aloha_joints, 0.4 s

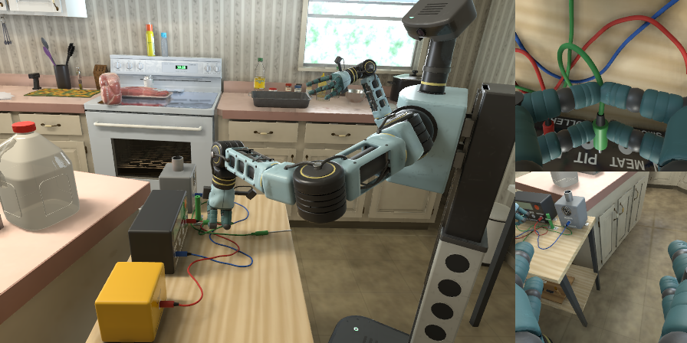R joints 20 39 27 122 -88 89 -108, 465 -269 343, 60 72 -36, 76 -65 -4, 112, tips 19 -66 131, 19 66 131, -19 66 131, -19 -66 131. L joints 54 71 -61 102 72 -82 -21, 481 384 53, 13 6 -99, -65 76 -4, 0, tips 19 5 107, 19 -6 107, -19 -12 107, -19 11 108. Torso joints 699. Base. Camera -5 1040 567, 45 -81 -39, -87 -50 4
[0.945, 1.246, -1.064, 1.774, 1.252, -1.427, -0.365, 0.00, 0.019, 0.005, 0.107, 0.019, -0.006, 0.107, -0.019, -0.012, 0.107, -0.019, 0.011, 0.108, 0.356, 0.685, 0.464, 2.128, -1.537, 1.561, -1.882, 1.00, 0.019, -0.066, 0.131, 0.019, 0.066, 0.131, -0.019, 0.066, 0.131, -0.019, -0.066, 0.131, 0.699, 0.000, 0.000, 0.000]

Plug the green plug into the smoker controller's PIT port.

[0.956, 1.117, -1.090, 1.549, 1.245, -1.431, -0.645, 0.00, 0.019, -0.003, 0.101, 0.019, 0.007, 0.096, -0.019, 0.002, 0.097, -0.019, -0.003, 0.097, 0.355, 0.685, 0.467, 2.129, -1.535, 1.562, -1.882, 1.00, 0.019, -0.066, 0.131, 0.019, 0.066, 0.131, -0.019, 0.066, 0.131, -0.019, -0.066, 0.131, 0.700, 0.000, 0.000, 0.000]
